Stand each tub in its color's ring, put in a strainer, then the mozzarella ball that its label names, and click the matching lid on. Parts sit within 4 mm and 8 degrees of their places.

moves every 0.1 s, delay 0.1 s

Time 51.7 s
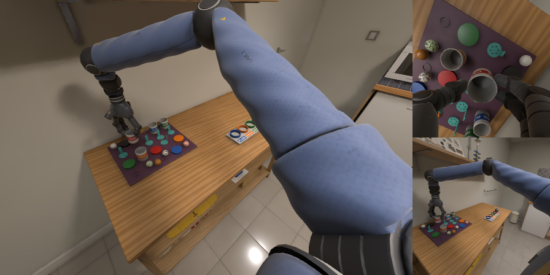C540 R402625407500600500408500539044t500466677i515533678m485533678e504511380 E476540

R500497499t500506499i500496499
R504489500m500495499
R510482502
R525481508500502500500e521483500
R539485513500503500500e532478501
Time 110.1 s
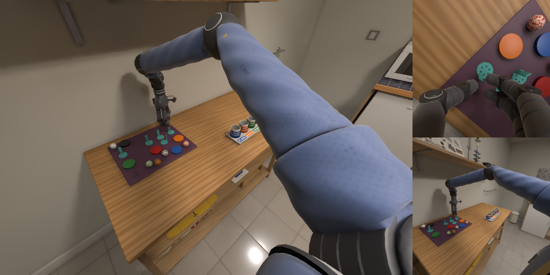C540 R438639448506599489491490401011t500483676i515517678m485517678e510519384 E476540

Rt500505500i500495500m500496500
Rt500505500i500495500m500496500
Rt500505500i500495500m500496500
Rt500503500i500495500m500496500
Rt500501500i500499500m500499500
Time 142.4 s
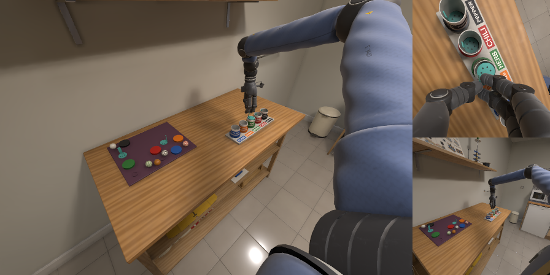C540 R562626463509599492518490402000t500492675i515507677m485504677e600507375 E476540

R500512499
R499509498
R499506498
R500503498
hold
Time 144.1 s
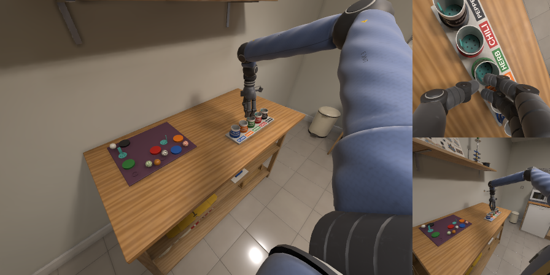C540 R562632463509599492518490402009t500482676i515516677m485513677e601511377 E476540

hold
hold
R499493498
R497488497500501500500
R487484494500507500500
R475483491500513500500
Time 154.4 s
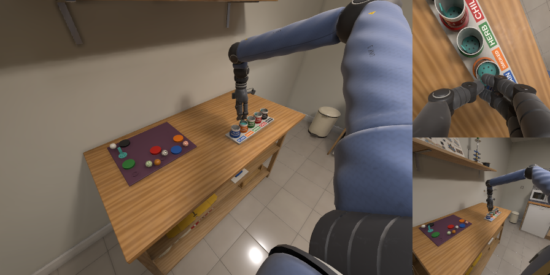C540 R548631452509599491516490402000t500494676i515509677m485506677e601507375 E476540

hold
hold
hold
hold
Rt500505498i500494498m500497499
Rt500502499i500498499m500499499
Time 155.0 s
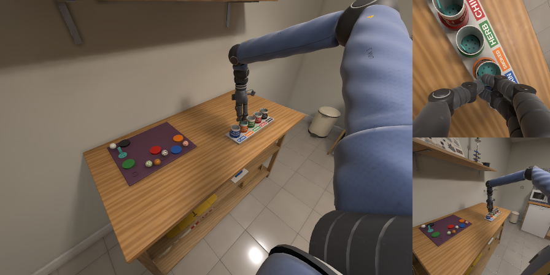C540 R548632452509599492516490402000t500494676i515509677m485506677e602509376 E476540

Rt500499500i500501500m500501500
Rt500498500i500502500m500502500
Rt500497500i500503500m500503500
Rt500496500i500504500m500504500
Rt500486500i500511500m500511501
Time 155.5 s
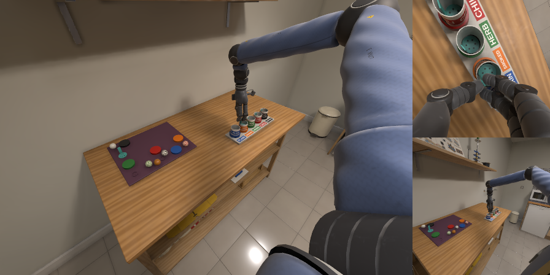C540 R548632452509599492516490402000t500491676i515512678m485509677e602509376 E476540

Ri500508500m500510501
Rt500491501m500508501
hold
R499497498
R499493498
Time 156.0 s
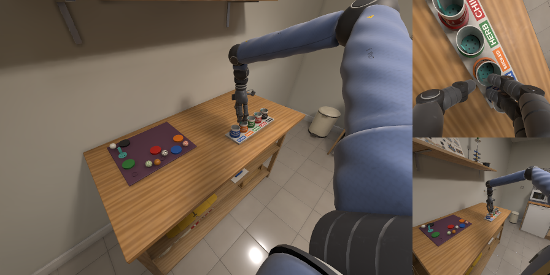C540 R548632452509599492516490402019t500478677i515521678m485520678e602509376 E476540

R497488498
R487484495500501500500
R474483490
R460487486500502500500
R452492484e475497509
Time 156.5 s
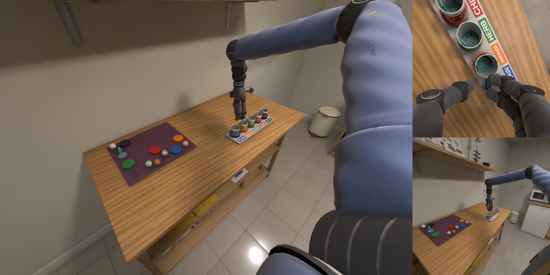C540 R543627450508599492515491402020t500478677i515521678m485520678e600507375 E476540

R449497483500502500500e472498510
R449499482500502500500e470500511
R449500482500503500500e470503511
R448499482e469503510
R448499482500502501500e469504510
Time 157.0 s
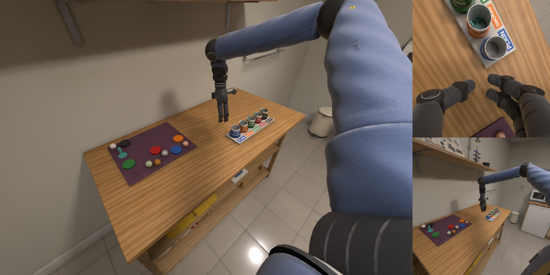C540 R517626442509599492511491401020t500478677i515521678m485520678e586505380 E476540

R448499482500503501500e468503509
R450500483
R449500483500502500500
R449500483500502500500
R449500482500503501500
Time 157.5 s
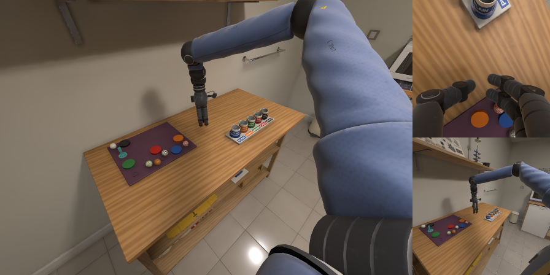C540 R488626433509599491506491401020t500478677i515521678m485520678e566505384 E476540

R449500482500503501500e463504505
R449499483
R448499482500502500500
R448500482500502500500
R448500482500503501500
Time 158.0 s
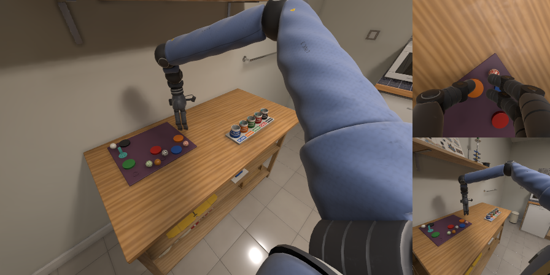C540 R464627425508599491502490401020t500478677i515521678m485520678e550506386 E476540

R449500482e459507500
R449501482500502501500e457506498
R448499482500502500500e452499493
R449499482500503500500e451494489
R449499482e453499489
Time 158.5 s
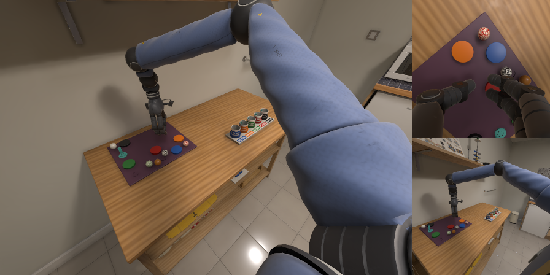C540 R437628416508599490498490401020t500478677i515521678m485520678e527508385 E476540

R449500483501502501500e455507491
R450500483501503501500
R449500483
R449501482500502500500
R448501482500502500500
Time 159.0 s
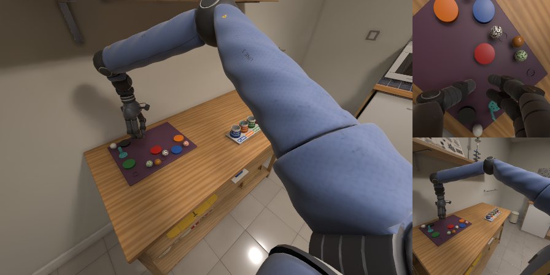C540 R411628408507599490494490401020t500478677i515521678m485520678e503509379 E476540

R449502482501502501500
R455506483501502501500e457515483
R462509486500502501500e461514483
R473510490e471517489
R485510494501501500500e482515494
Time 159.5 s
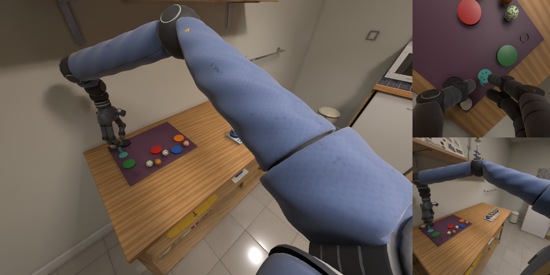C540 R387631400507599489490490401020t500478677i515521678m485520678e481515370 E476540

R494507497
hold
hold
hold
R500506500500499500500t500505500i500497501m500496500
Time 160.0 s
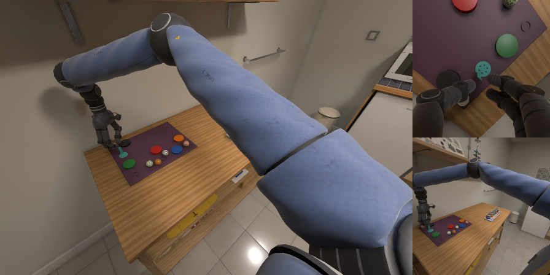C540 R383634398507599490489490401020t500478677i515521678m485520678e477519369 E476540

R501513501500498500500t500506500i500496501m500495500
R501516501t500506500i500496500
R500513500t500506500i500494500m500495500
R500507498t500506500i500494500m500495500
R500501498t500506500i500495500m500495500
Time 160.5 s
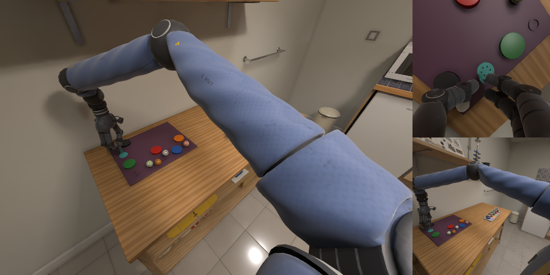C540 R383640399507599489491490401008t500485677i515516678m485515678e476522369 E476540

Rt500505500i500494500m500495500
Ri500494500m500495500
Rt500503499i500497499m500498499
Rt500507497i500495498m500496498
Rt500510495i500493496m500494497
